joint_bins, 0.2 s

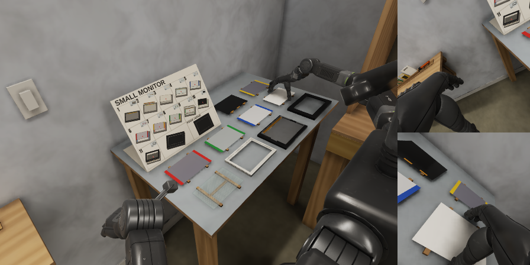R joints 86 65 -78 52 99 -50 -21, 604 -586 18, 8 1 -100, 100 2 8, 96, tips 16 -13 123, 21 107 124, 4 107 125, -12 108 121, -28 106 101. L joints 9 95 7 119 -106 67 -136, 439 418 103, 0 0 -100, -99 -17 0, 96, tips 15 12 123, 21 -106 124, 4 -106 125, -13 -107 122, -28 -104 102. Torso joints 219. Base. Camera 47 508 706, 59 -52 -62, -70 -71 -7

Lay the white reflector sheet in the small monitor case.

128 127 128 126 128 128 127 255 128 128 128 128 128 128 128 128 128 128 128 128 128 128 128 128 128 128 128 128 128 128 255 128 128 128 128 128 128 128 128 128 128 128 128 128 128 128 128 128 128 128
